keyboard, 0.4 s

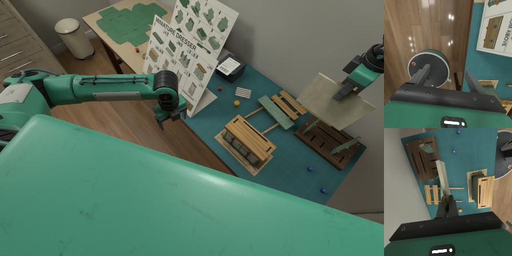R 450 431 340, 1 100 0, -75 1 -66, 6. L -77 609 349, 0 100 0, 85 0 53, 90. Base. Camera 751, 0 89 47, 100 0 0

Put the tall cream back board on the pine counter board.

R> a111 f1 s11 x6
